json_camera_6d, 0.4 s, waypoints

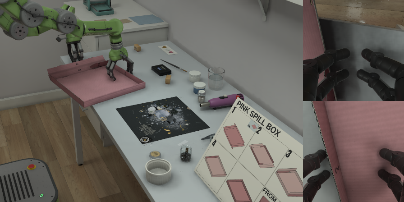R -156 -139 2102, 10 84 53, -86 33 -38, 79, tips 19 -48 147, 18 47 147, -18 48 147, -18 -47 147. L -403 -224 2222, 17 97 16, -45 -6 89, 16, tips 18 19 145, 18 -13 144, -18 -14 144, -18 13 145. Base. Camera 1651, 1 -88 -48
{"right": {"position": [-0.156, -0.139, 2.102], "rotation": [0.495, 0.418, -0.762, -0.864, 0.334, -0.378], "gripper": 0.079, "thumb": [0.019, -0.048, 0.147], "index": [0.018, 0.047, 0.147], "middle": [-0.018, 0.048, 0.147], "ring": [-0.018, -0.047, 0.147]}, "left": {"position": [-0.403, -0.224, 2.222], "rotation": [-0.873, 0.226, -0.432, -0.455, -0.060, 0.889], "gripper": 0.016, "thumb": [0.018, 0.019, 0.145], "index": [0.018, -0.013, 0.144], "middle": [-0.018, -0.014, 0.144], "ring": [-0.018, 0.013, 0.145]}, "base": [0.000, 0.000, 0.000]}

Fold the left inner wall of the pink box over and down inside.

{"right": {"position": [-0.158, -0.125, 2.106], "rotation": [0.490, 0.417, -0.765, -0.864, 0.348, -0.364], "gripper": 0.084, "thumb": [0.019, -0.048, 0.147], "index": [0.018, 0.052, 0.148], "middle": [-0.018, 0.048, 0.148], "ring": [-0.018, -0.048, 0.147]}, "left": {"position": [-0.402, -0.224, 2.222], "rotation": [-0.873, 0.226, -0.432, -0.455, -0.061, 0.888], "gripper": 0.024, "thumb": [0.018, 0.020, 0.147], "index": [0.018, -0.020, 0.146], "middle": [-0.018, -0.020, 0.147], "ring": [-0.018, 0.021, 0.147]}, "base": [0.000, 0.000, 0.000]}
